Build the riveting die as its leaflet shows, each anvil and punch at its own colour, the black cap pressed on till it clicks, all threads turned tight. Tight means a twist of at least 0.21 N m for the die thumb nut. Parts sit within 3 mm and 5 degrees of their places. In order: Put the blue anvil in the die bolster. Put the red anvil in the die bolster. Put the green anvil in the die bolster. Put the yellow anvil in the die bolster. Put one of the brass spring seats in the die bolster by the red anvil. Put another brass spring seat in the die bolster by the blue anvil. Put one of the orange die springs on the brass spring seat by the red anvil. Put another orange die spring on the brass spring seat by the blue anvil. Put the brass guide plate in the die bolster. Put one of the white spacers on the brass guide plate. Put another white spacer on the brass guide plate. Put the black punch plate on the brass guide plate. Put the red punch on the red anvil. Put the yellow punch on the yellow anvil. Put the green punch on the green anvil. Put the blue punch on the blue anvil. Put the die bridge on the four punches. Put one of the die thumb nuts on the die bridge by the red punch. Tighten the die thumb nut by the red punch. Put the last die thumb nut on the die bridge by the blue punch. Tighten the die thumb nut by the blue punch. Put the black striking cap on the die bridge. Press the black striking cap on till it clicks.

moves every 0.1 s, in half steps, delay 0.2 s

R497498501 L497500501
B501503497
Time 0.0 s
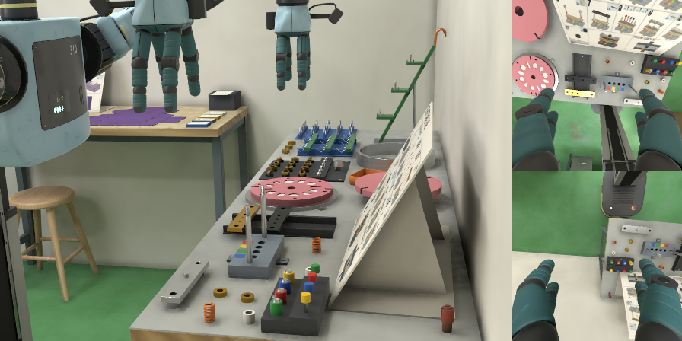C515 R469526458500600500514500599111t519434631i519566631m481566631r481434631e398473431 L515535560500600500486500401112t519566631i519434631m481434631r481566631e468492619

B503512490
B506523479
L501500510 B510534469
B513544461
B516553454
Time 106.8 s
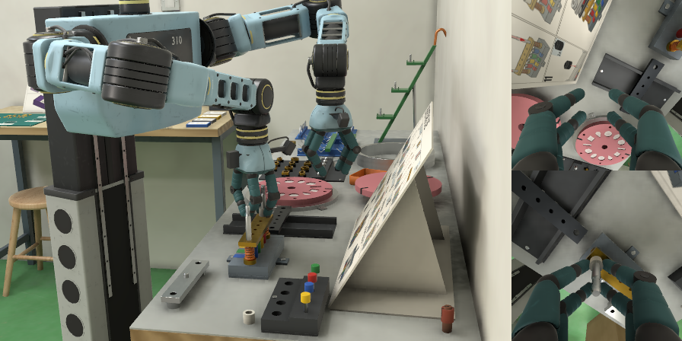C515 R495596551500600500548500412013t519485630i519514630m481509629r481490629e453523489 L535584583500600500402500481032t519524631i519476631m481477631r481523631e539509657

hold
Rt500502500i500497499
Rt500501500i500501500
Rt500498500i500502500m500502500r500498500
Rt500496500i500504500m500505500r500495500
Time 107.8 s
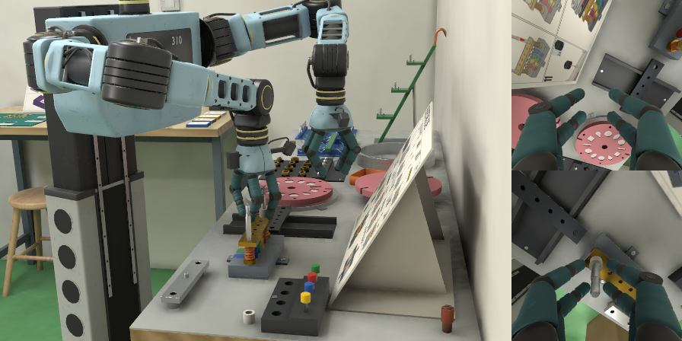C515 R495597551500600500548500412037t519472631i519526631m481523630r481477630e453523489 L535584583500600500402500481032t519524631i519476631m481477631r481523631e539509657

Rm500503500r500497500
R497490501
R497476501
R483464501500502500500
R458460498500504500500
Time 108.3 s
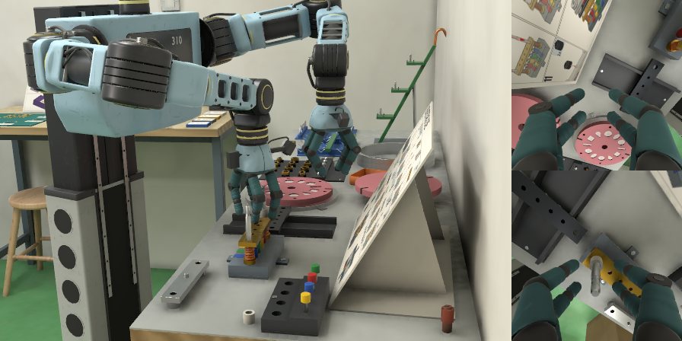C515 R495595551500600500548500412046t519469631i519531631m481531631r481469631e453522489 L535584583500600500402500481032t519524631i519476631m481477631r481523631e539509657

R431466485500512500500
R410476462500520500500
R409488427500534500500
R421500395499546502500
R444510368501554503500
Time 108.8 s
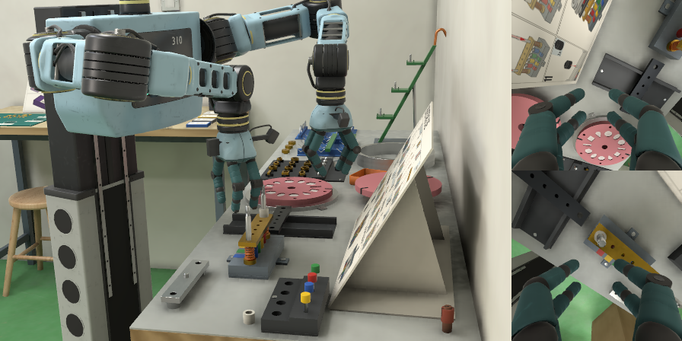C515 R483589546501600500539500408046t519469631i519531631m481531631r481468631e443519482 L535584583500600500402500481032t519524631i519476631m481477631r481523631e539510657

R469516352499558502500e362504458
R490520346499558502500e381502473
R506524343499558502500
R518528344499556502500
R527532345499556502500
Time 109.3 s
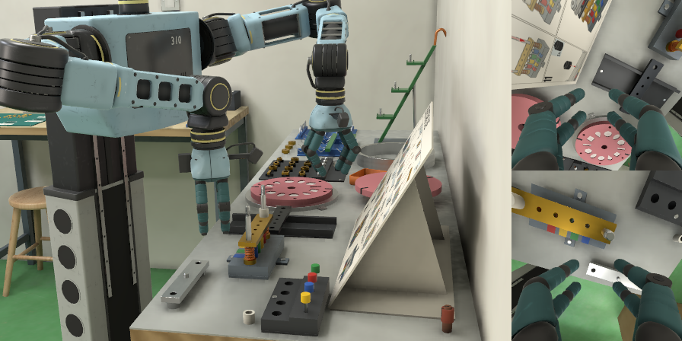C515 R477592518501600501502501400046t519469631i519531631m481531631r481468631e417520473 L535584583500600500402500481032t519524631i519476631m481477631r481523631e539509657

R532534351497552501500
R536536363497548501500
R535538384497540501500
R529538406498532499500
R523538433497522498500
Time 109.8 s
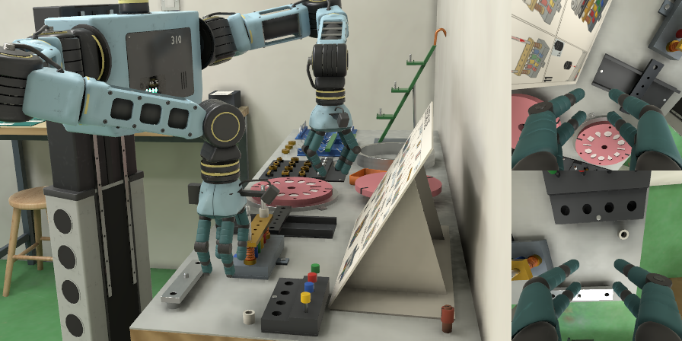C515 R484599489499600501468501405046t519469631i519531631m481531631r481468631e412523473 L535584583500600500402500481032t519524631i519476631m481477631r481523631e539509657

R513534458497514498500
R506528480
hold
hold
hold
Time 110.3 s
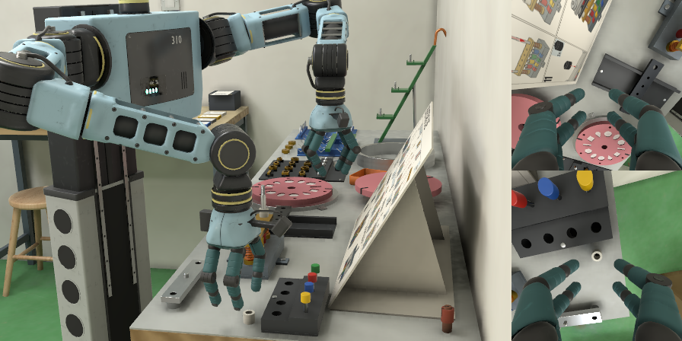C515 R487606480500600500458500409046t519469631i519531631m481531631r481468631e415525473 L535584583500600500402500481032t519524631i519476631m481477631r481523631e539509657

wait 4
R501498503
hold
hold
hold
R499516502t500506500i500494500m500495500r500506500
R497532501t500512500i500488500m500488500r500512500
R497540501t500512500r500512500
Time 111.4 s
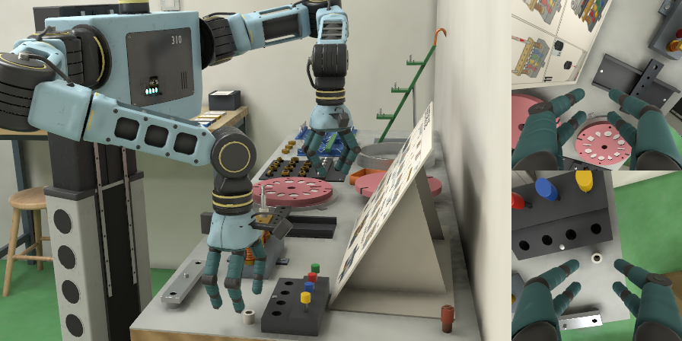C515 R487606480500600500458500409044t519470631i519531631m481531631r481469631e415525473 L535584583500600500402500481032t519524631i519476631m481477631r481523631e539509657

R497536501t500512500i500488500m500488500r500512500
R499526502t500502499i500497499m500497499r500503499
R499516502t500504499i500493498m500493498r500507498
Rt500501500i500499500m500499500r500501500
Rt500504500i500495499m500495499r500506499
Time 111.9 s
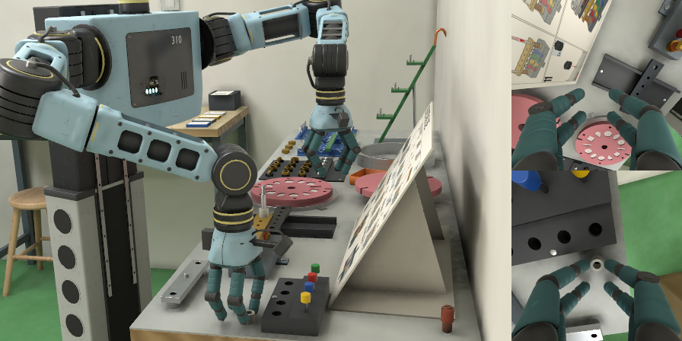C515 R487613480500600500458500409018t519483630i519517630m481518630r481482630e417528474 L535584583500600500402500481032t519524631i519476631m481477631r481523631e539509657

Rt500504499i500495499m500496499r500505499
R499498502
R498486503i500495499m500497500r500503499e503492499
R497470508500498500500m500498500e501484498
R498450525500492500500
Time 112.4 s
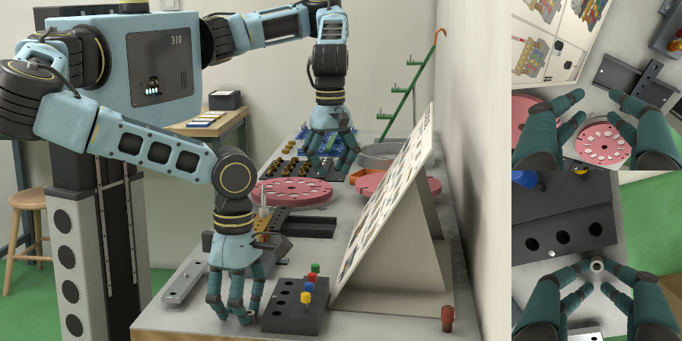C515 R487613481500600500458500409014t519485630i519516630m481512629r481489629e417528474 L535584583500600500402500481032t519524631i519476631m481477631r481523631e539509657

R499430548500484500500t500503499i500494498r500501500
R499412574500474500500
R499400595500466500500
R498392611500460500500
R498392619501456503500
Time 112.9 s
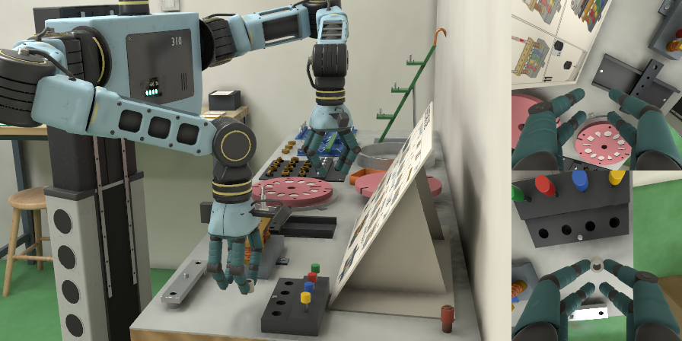C515 R487599490501600500469500405014t519485630i519516630m481511629r481490629e415522473 L535584583500600500402500481032t519524631i519476631m481477631r481523631e539510657

R498396621501456503500
R498408619501456503500e547458509
R498428607502462501500
R498450590502468501500
R498480564502478501500
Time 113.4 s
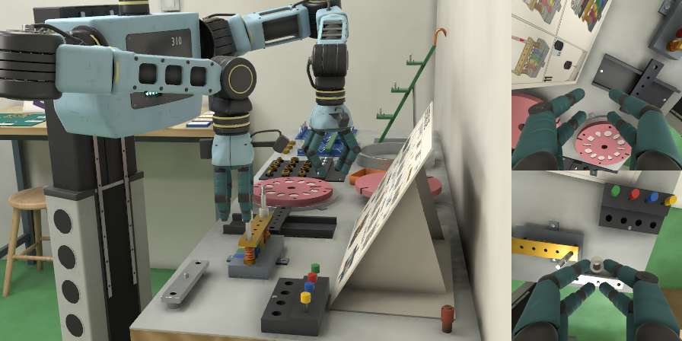C515 R487580513501600499498499400014t519485630i519516630m481511629r481490629e422515474 L535584583500600500402500481032t519524631i519476631m481477631r481523631e539510657

R498502539502486501500
R498512521
hold
R497506505
hold
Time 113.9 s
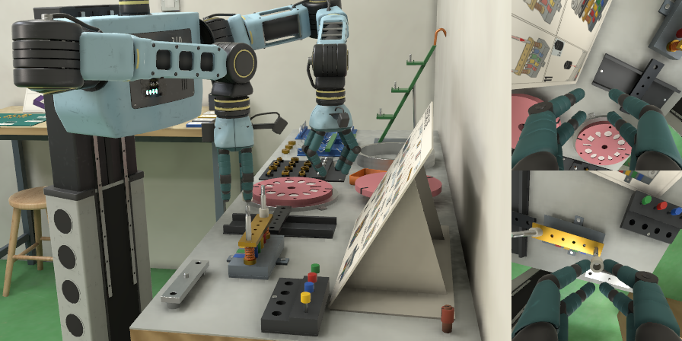C515 R487578522500600500508500400014t519485630i519516630m481511629r481490629e427514476 L535584583500600500402500481032t519524631i519476631m481477631r481523631e539510657

hold
hold
R497504501
R497508501
R499514502
R499518502
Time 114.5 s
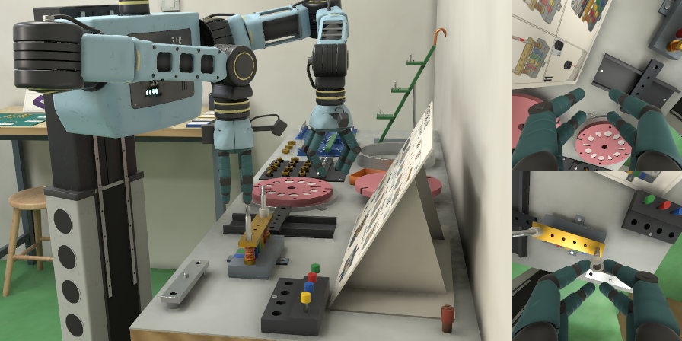C515 R487579522500600500508500400014t519485630i519516630m481511629r481490629e427514476 L535584583500600500402500481032t519524631i519476631m481477631r481523631e539510657

R499522502
R497526501
R497532501
R497536501
R499540502
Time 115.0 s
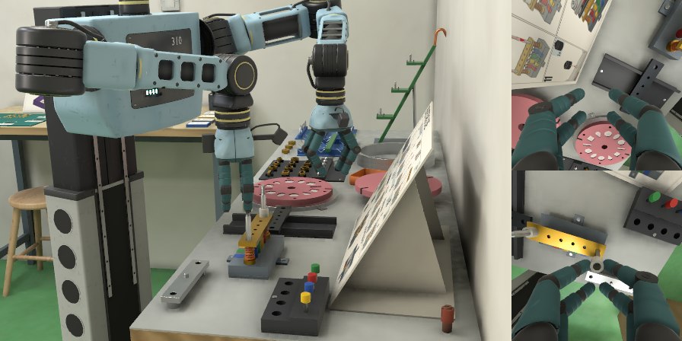C515 R487584522500600500508500400014t519485630i519516630m481511629r481490629e428516476 L535584583500600500402500481032t519524631i519476631m481477631r481523631e539510657

R499544502
R497546501
R497546501
R497536501
R497526501
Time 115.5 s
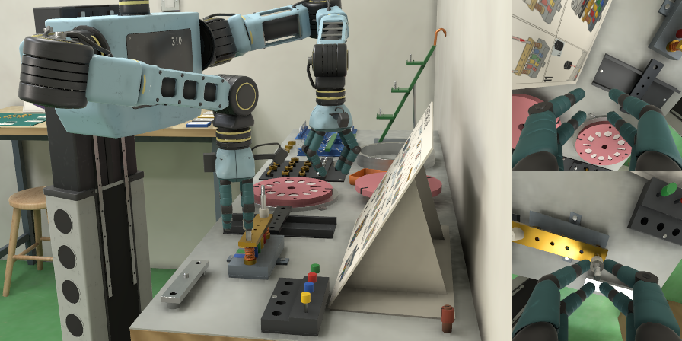C515 R487593522500600500508500400014t519485630i519516630m481511629r481490629e429520476 L535584583500600500402500481032t519524631i519476631m481477631r481523631e539510657

hold
hold
hold
hold
Rt500502500i500497499 L483500501500506500500t500512500i500488500m500487500r500512500
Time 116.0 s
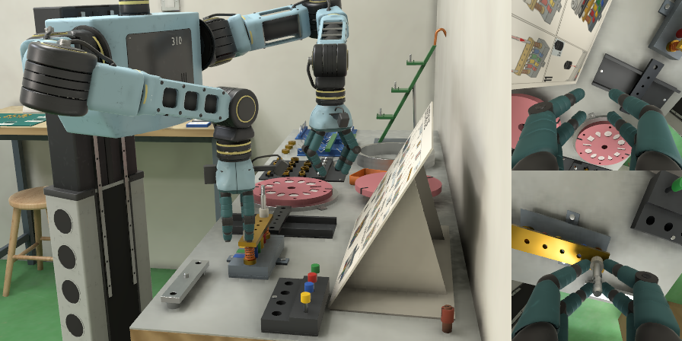C515 R487596522500600500508500400014t519485630i519516630m481511629r481490629e429522476 L535584583500600500402500481032t519524631i519476631m481477631r481523631e539510657

R499496502t500499500i500499500 L463504497500514500500t500515500i500485500m500485500r500515500
R499482502t500498500i500502500m500502500r500498500 L430522497500528500500
R496466502t500496500i500504500m500505500r500495500 L405540494500540500500i500493500
R484440499t500493500i500507500m500509501r500490501e481468497 L390556496500546500500m500497500
R473422494i500507500m500509501r500490501 L387564497500546500500e512518438
R470420477i500504500m500507501r500492501e455468492 L400564498500540500500
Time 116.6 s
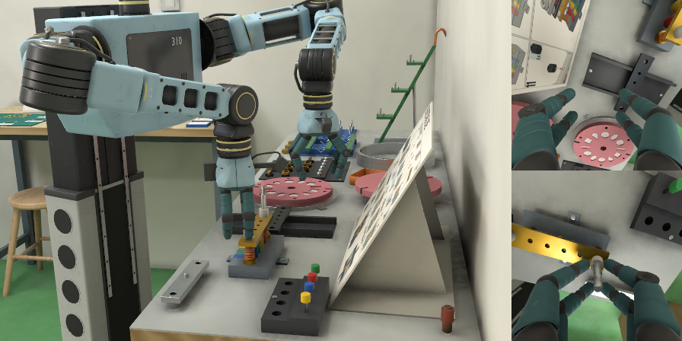C515 R487593522500600500508500400020t519482631i519518631m481514629r481487629e428520476 L524588582500600500400500496060t519538631i519462631m481463631r481537631e540511653

R478432457m500505501r500495501e452480492 L417556498499534502500
R507452425r500497501e463490494 L445548499499522502500
R538468400r500498501 L467538499499514502500
R566480387 L486524500
R582492384
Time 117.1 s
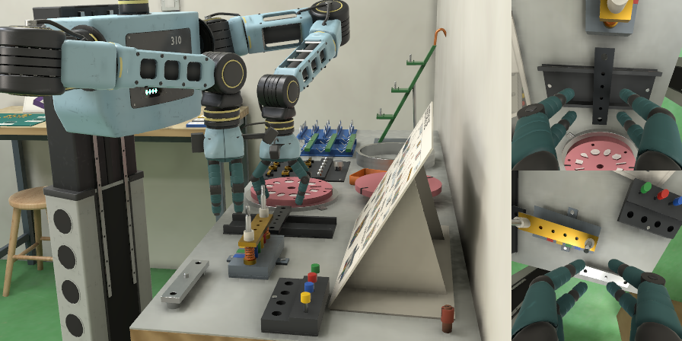C515 R484580514500600500509500400030t519477631i519523631m481523631r481478631e420515474 L507600581500600500402500521061t519539631i519462631m481462631r481538631e541515642

R584504392
R582510403
R569518421 L498500503
R557524440
R539526459
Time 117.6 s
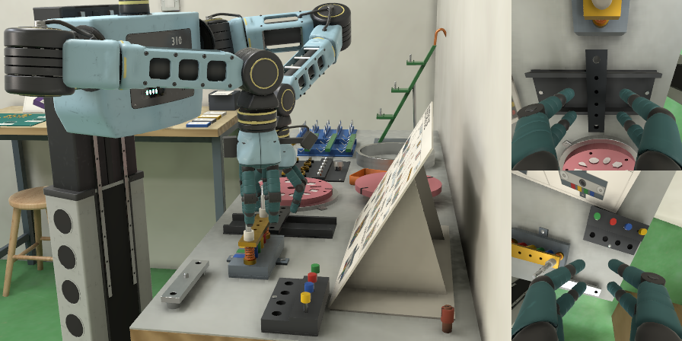C515 R500579492499600501508501400030t519477631i519523631m481523631r481477631e427516476 L506603581500600500403500523061t519539631i519462631m481462631r481538631e542516641

R526526476
hold
hold
R500502500
hold
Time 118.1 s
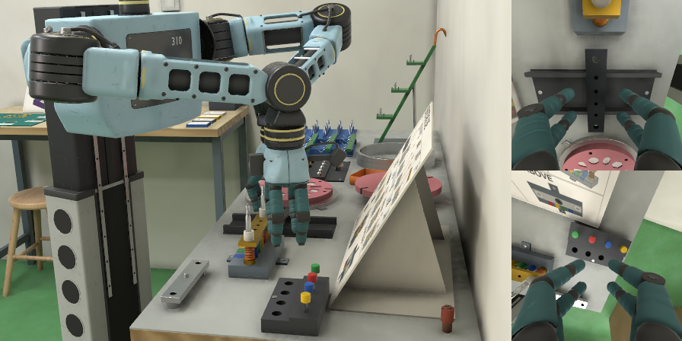C515 R507584485500600501508501400030t519477631i519523631m481523631r481477631e432518477 L506603581500600500403500523061t519539631i519462631m481462631r481538631e542516641

R499500502
hold
hold
hold
L501500503
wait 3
L499516502t500494500i500506500m500506500r500494500
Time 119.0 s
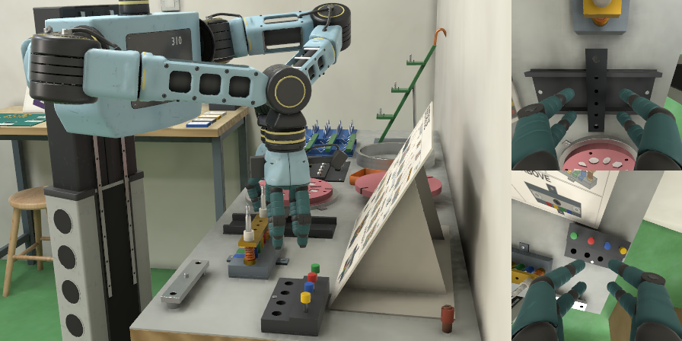C515 R507584485500600500508500400030t519477631i519523631m481523631r481477631e432518477 L506603582500600500403500523061t519539631i519462631m481462631r481538631e542516642

L501532503t500488500i500512500m500512500r500488500
L501540503t500488500i500512500m500512500r500488500
L502536501t500488500i500512500m500512500r500488500
L499528502t500497500i500504499m500504499r500497500
L499518502t500491498i500515496m500515496r500486497
Lt500497499i500504499m500504499r500497499
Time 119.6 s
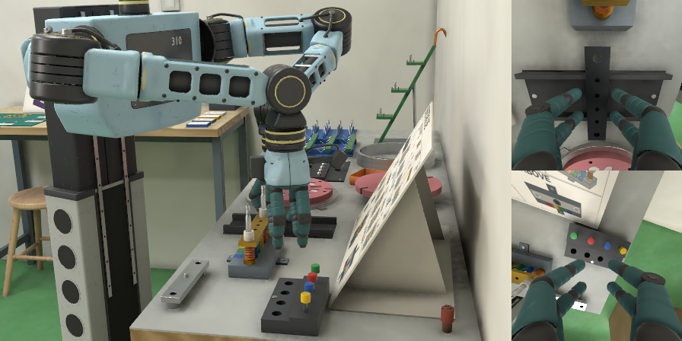C515 R507584485500600500508500400030t519477631i519523631m481523631r481477631e432518477 L507609582500600500403500522033t519524631i519475631m481475631r481525631e542520640

L499504502t500490497i500515496m500515496r500485496
Lt500483494i500525490m500525490r500475490
L499500502t500479492i500530486m500531486r500469486
L499488502t500480492m500530486r500470486
L500472500
L504446491
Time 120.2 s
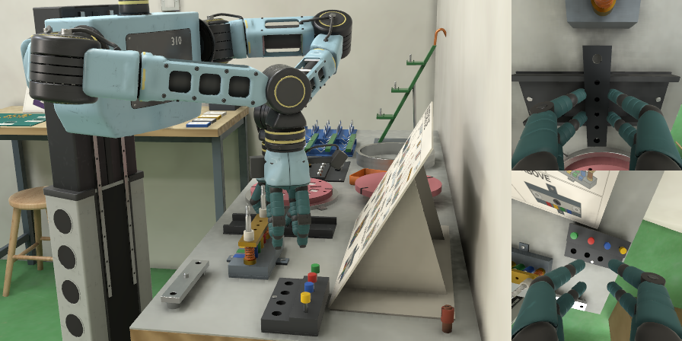C515 R507584485500600500508500400030t519477631i519523631m481523631r481477631e432518477 L507610582500600500403500523026t519521630i519479630m481479630r481521630e542520640

L510424478
L519406453
L526396428
L523394405
L515396387e484454420
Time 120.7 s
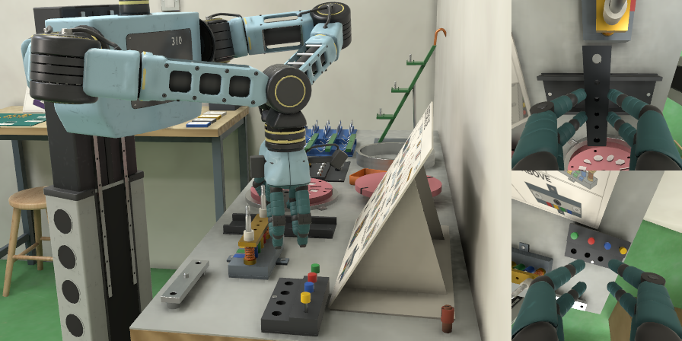C515 R507584485500600500508500400030t519477631i519523631m481523631r481477631e432518477 L510596576500600500403500522026t519521630i519479630m481479630r481521630e541513640

L498404376
L477414372
L449432379
L425452390
L416482413
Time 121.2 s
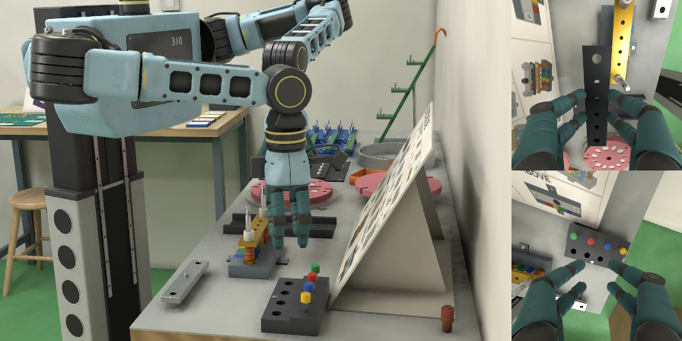C515 R507584485500600500508500400030t519477631i519523631m481523631r481477631e432518477 L509578551500600501403500523026t519521630i519479630m481479630r481521630e537506620

L420506437
L441524466
L464530486
L485524497
L496514502
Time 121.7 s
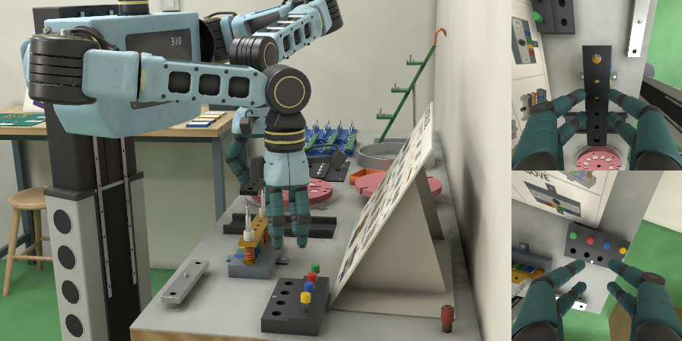C515 R507584485500600500508500400030t519477631i519523631m481523631r481477631e432518477 L496578538500600501403500523026t519521630i519479630m481479630r481521630e530507605

hold
hold
hold
hold
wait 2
L499498504
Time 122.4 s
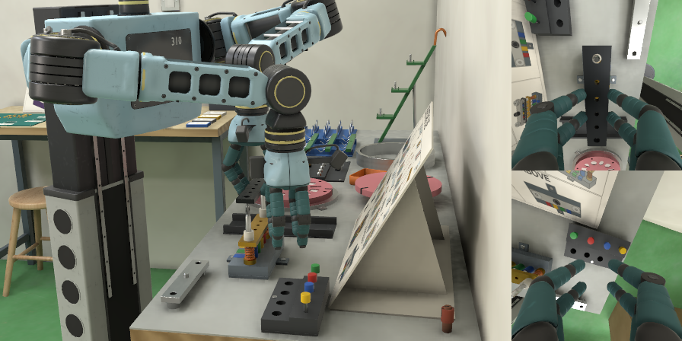C515 R507584485500600500508500400030t519477631i519523631m481523631r481477631e432518477 L495580538500600500403500523026t519521630i519479630m481479630r481521630e530508604

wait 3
L499502504
L499506504
L499512504
L499514504
L499520504t500482493m500530485
L499524504
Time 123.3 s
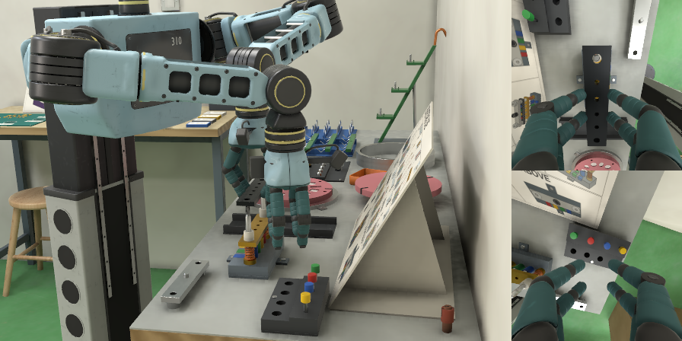C515 R507584485500600500508500400030t519477631i519523631m481523631r481477631e432518477 L495582538500600500403500523026t519521630i519479630m481479630r481521630e530509604

L499530504
L501534503e499512494
L499538502e497514491
L499540502
L498534503
